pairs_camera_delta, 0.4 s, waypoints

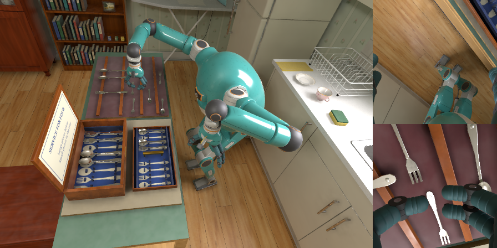R -285 -204 1300, -9 68 72, 99 16 -2, 14, tips 0 -16 129, 12 15 131, -12 15 130. L 75 114 903, -9 67 73, -80 -48 35, 126, tips 0 75 145, 12 -74 147, -12 -74 147. Base. Camera 914, 10 -68 -73

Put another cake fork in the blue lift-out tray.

R: position x=-39 y=-72 z=+65 rotation rx=+1.7 ry=-9.6 rz=-10.6 grip=-1 thumb thumb_x=+0 thumb_y=+0 thumb_z=+0 index index_x=+0 index_y=+0 index_z=+0 middle middle_x=+0 middle_y=+0 middle_z=+0 | L: position x=+0 y=+0 z=+0 | base forward=+0 left=+0 turn_left=+0.0
